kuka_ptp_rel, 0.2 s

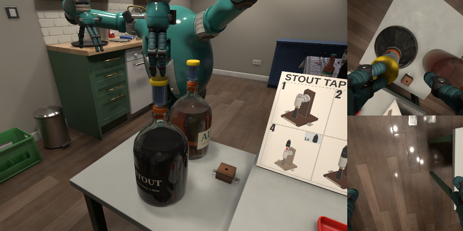R joints 95 73 -43 121 109 -109 -15, 388 -206 378, 0 0 -100, 0 100 0, 126, tips 0 -75 146, 12 74 147, -12 74 147. L joints 121 77 -89 76 -71 97 -119, 551 359 399, 1 -1 -100, -81 -59 -1, 51, tips 0 35 146, 12 -33 147, -12 -33 147. Torso joints 437. Base. Camera 956 708 527, -72 -53 -45, -60 80 0

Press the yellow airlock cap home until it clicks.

L: PTP_REL {A1 0.02, A2 0.05, A3 0.01, A4 0.06, A5 0.01, A6 0.02, A7 0.02}
L: GRIP(51.6)
